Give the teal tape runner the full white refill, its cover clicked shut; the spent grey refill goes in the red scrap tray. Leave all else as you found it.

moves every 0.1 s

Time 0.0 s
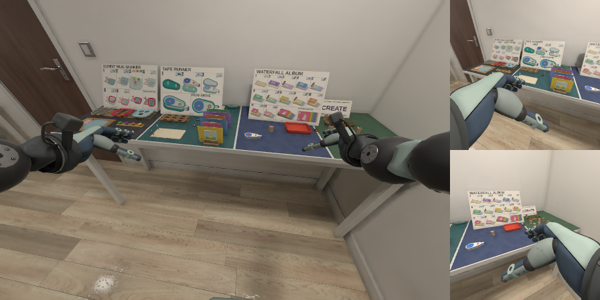C538 R565561336462564567581488557081t513490603i518589604m503590605r489590602e608529246 L445556323560564548556509418081t513510603i518411604m503411605r489410602e381550247

R500499499 L500499499
R500498499 L500498499
R500495499e500496500 L500495499e500495500
R501490499e500490501 L500490499e500490500
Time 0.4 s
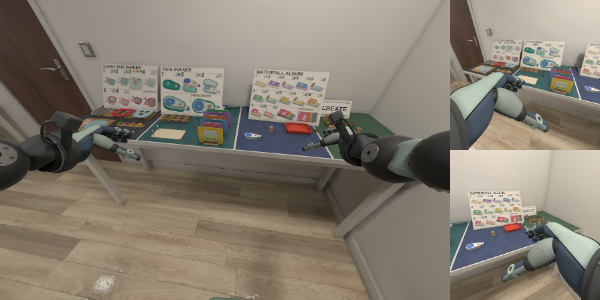C539 R565560336462564567581488557081t513490603i518589604m503590605r489590602e607530246 L445555323560564548556509418081t513510603i518411604m503411605r489410602e381550247

R501486499e500485501 L501485499e500486501
R500482499e500482501 L501482498e500482501
R500478499e500480500 L500478499e500479500
R500474498e499479499 L500474499e501477500
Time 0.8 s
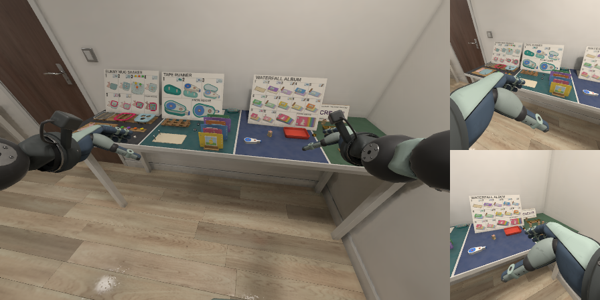C538 R565560336462564567581488557081t513490603i518589604m503590605r489590602e607530246 L445555323560564548556509418081t513510603i518411604m503411605r489410602e381551247

R500475498e499479499 L500475499e501478500
R501478499e500480500 L500478499e500480500
R501480499e500480501 L500480499e500480500
R500480499e500480501 L501480499e500480500
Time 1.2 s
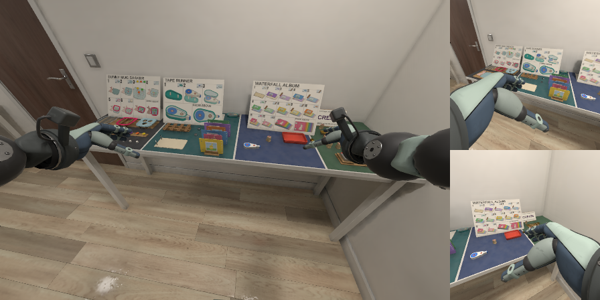C538 R565559336462564567581488557081t513490603i518589604m503590605r489590602e607530246 L445554323560564548556509418081t513510603i518411604m503411605r489410602e381550247

R500481499e500480501 L501481498e500481500
R500480499e500480501 L500480498e500480501
R500478499e500479500 L500478499e500479501
R501479499e500480500 L500479499e500479500
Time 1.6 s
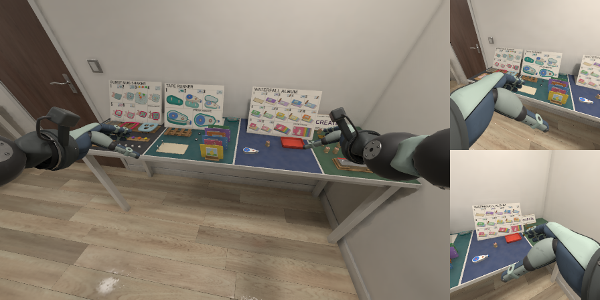C538 R565559336462564567581488557081t513490603i518589604m503590605r489590602e607530246 L445554323560564548556509418081t513510603i518411604m503411605r489410602e381550247

R501479499e500480500 L501479499e500480500
R500480499e500480501 L501480499e500480501
R500479499e500480501 L500479499e500480500
R500480499e500480501 L500480499e500480500
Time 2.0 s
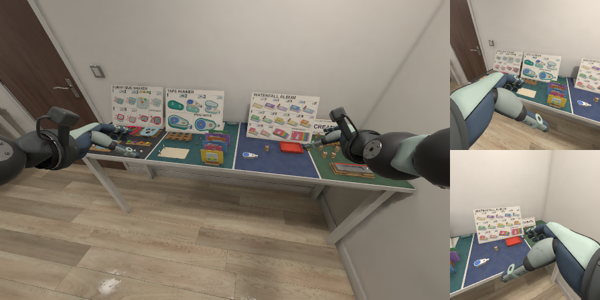C538 R565559336462564567581488557081t513490603i518589604m503590605r489590602e607530246 L445554323560564548556509418081t513510603i518411604m503411605r489410602e381550247

R500480498e500480500 L500480498e500480500
R500481498e500480500 L500481498e500481501
R501480499e500480501 L500480499e500481501
R501478499e500480501 L501478499e500479500
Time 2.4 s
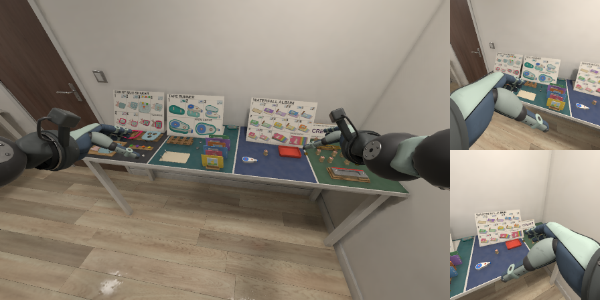C538 R565559336462564567581488557081t513490603i518589604m503590605r489590602e607530246 L445554323560564548556509418081t513510603i518411604m503411605r489410602e381550247

R500479499e500480501 L501479499e500479500
R500480499e500480501 L500480499e500480500
R500480499e500480500 L500479499e500480500
R500480499e500480500 L500479499e500480501
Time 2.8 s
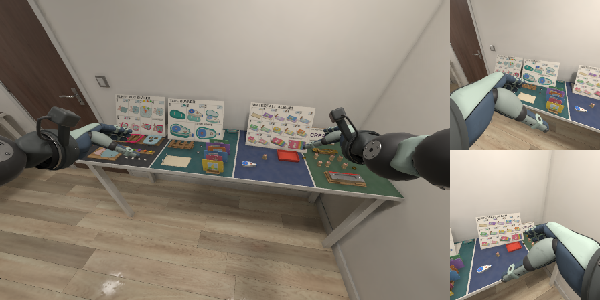C538 R565559336462564567581488557081t513490603i518589604m503590605r489590602e607530246 L445554323560564548556509418081t513510603i518411604m503411605r489410602e381550247

R500479498e500480500 L500480498e500480501
R501481498e500480501 L500482498e499481500
R501485499e501481502 L501485499e499483500
R500490499e501487502 L501490499e499488501
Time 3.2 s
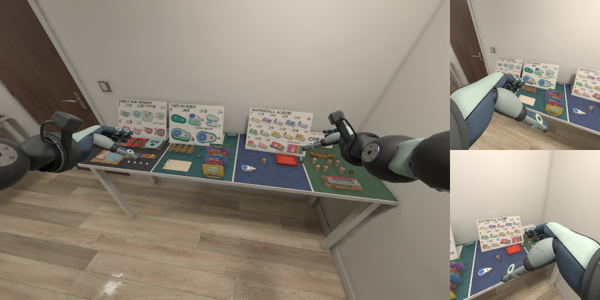C538 R565560336462564567581488557081t513490603i518589604m503590605r489590602e608529246 L445555323560564548556509418081t513510603i518411604m503411605r489410602e381550247

R500495499e500494501 L500495499
hold
hold
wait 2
Lm500501500
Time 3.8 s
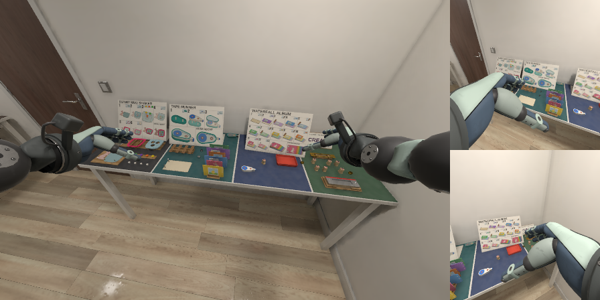C538 R565561336462564567581488557081t513490603i518589604m503590605r489590602e608529246 L445556323560564548556509418081t513510603i518411604m503411605r489410602e381550247

Li498500500m500516499r500509501
Li496500500m500537488r500536496
Li496500500m501548468r502554473
Li497500500m502537463r502546457
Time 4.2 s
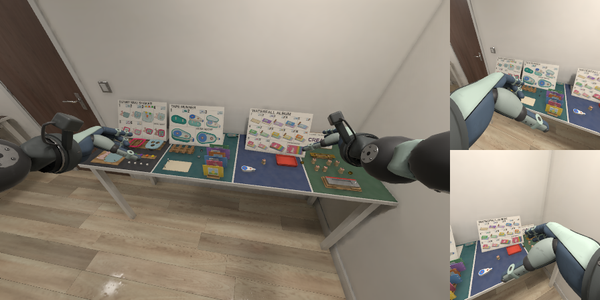C538 R565561336462564567581488557081t513490603i518589604m503590605r489590602e608529246 L445556323560564548556509418065t513510603i514411604m504454586r490455590e381550247

Lm502518471r502523461
Lm501505487
Lm500502494r500501493
Lm500500496r500500495
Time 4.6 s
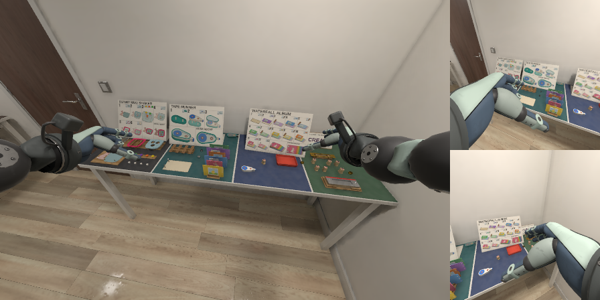C538 R565561336462564567581488557081t513490603i518589604m503590605r489590602e608529246 L445556323560564548556509418060t513511603i513411604m505464565r491467559e381550247

Rm500499500 Lr500499496
Ri498500500m500484499r500491501
Ri496500500m500463488r500464495
Ri496500500m501452468r502446473
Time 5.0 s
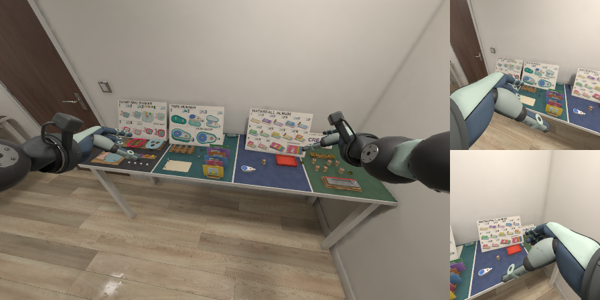C538 R565561336462564567581488557074t513490603i515589604m503564600r489568602e608529246 L445556323560564548556509418061t513511603i513411604m505463563r491466555e381550247

Ri497500500m502463463r502455456
Rm502482471r502478462
Rm501495487r501495479
Rm500498494
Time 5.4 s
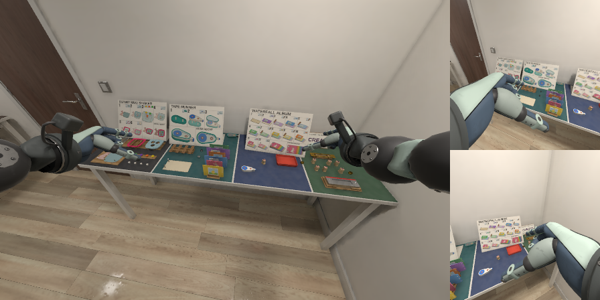C538 R565560336462564567581488557061t513490603i513589604m505537566r491533560e608529246 L445556323560564548556509418061t513511603i513411604m505463563r491466555e381550247

Rm500500496r500500495
B502501497
B508505490
B517510481
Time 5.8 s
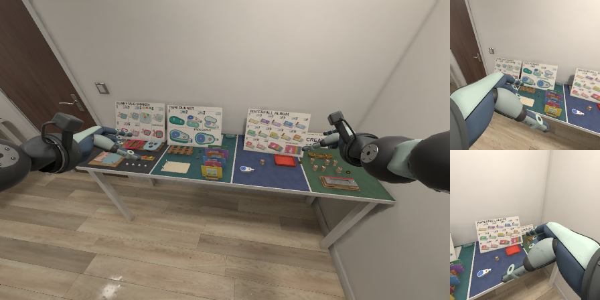C538 R565560336462564567581488557061t513489603i513589604m505537563r491534556e607529248 L445555323560564548556509418061t513511603i513411604m505463563r491466555e381550247

B525514472
B533517463
B540521455
B546524449
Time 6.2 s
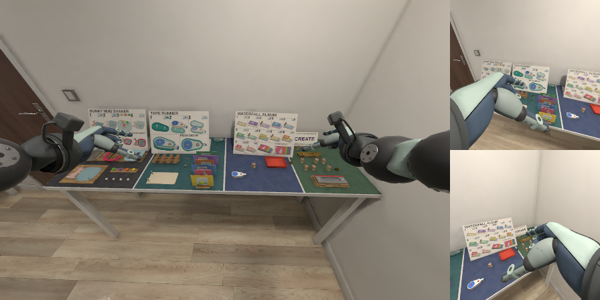C538 R565560336462564567581488557061t513489603i513589604m505537563r491534556e608529246 L445556323560564548556509418061t513511603i513411604m505463563r491466555e382550243

B550526443
B554528438
B557530435
B559530434
